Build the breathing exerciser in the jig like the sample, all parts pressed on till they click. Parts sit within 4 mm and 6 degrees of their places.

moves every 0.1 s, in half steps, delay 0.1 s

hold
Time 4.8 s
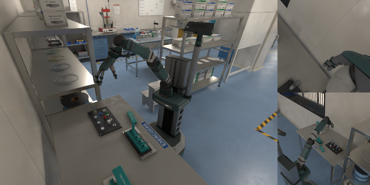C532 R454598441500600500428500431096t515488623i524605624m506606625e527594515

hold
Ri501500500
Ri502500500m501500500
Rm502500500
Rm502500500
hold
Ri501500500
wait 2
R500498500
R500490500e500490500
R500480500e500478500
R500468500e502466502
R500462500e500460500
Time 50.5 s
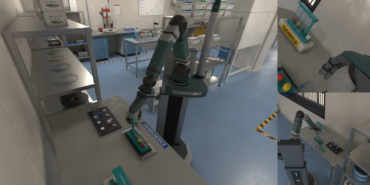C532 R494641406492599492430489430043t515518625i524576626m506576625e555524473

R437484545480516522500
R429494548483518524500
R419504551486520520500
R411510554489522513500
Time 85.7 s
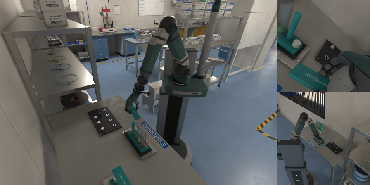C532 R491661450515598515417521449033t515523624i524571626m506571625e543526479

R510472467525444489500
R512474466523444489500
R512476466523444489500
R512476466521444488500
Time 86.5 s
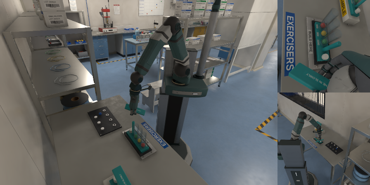C532 R495650439500585553483552416033t515523624i524571626m506571625e546527472

R511482469517442486500
R509482469514442484500
R511482469514442484500
R511482471512442483500
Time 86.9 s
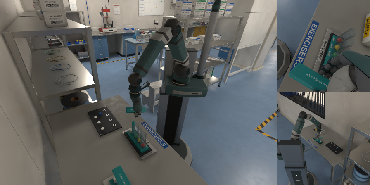C532 R497646432484579559524561425033t515523624i524571626m506571625e545530467

R509484471512444483500
R509484469512444481500
R507484469510444479500
R506486467510442477500
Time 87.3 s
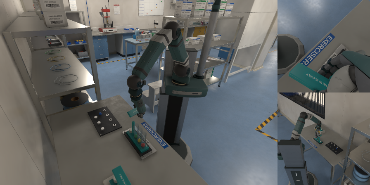C532 R498643426471578556560560448033t515523624i524571626m506571625e544533461

R506486467510444477500
R506486467507444475500
R506486465507444473500
R506488463505446473500
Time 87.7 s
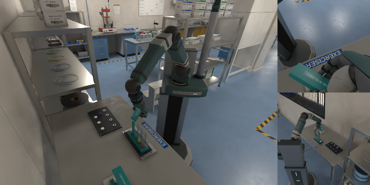C532 R500640418464581546585549482033t515523624i524571626m506571625e542538454

R504490459505446471500
R504492459505448469500
R503496457504448467500
R503500453502450466500
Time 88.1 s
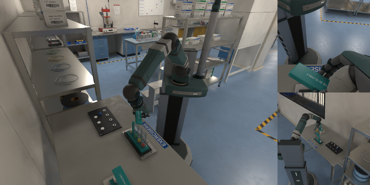C532 R500638409467588535594528518033t515523624i524571626m506571625e540546445

R501508452502452466500
R499516454500454464500
R498528466501464470500
R500532480499474476500
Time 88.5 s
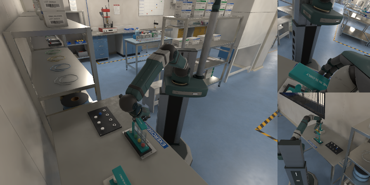C532 R501642400479594527587505548033t515523624i524571626m506571625e536559436

R501522490500486486500
hold
hold
R500498500498500502500
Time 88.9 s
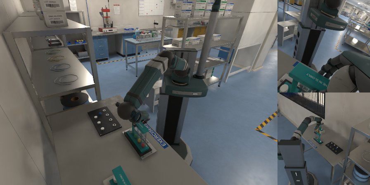C532 R501644399484595527584499554033t515523624i524571626m506571625e535564434

hold
hold
R500508500
R498514498502502500500
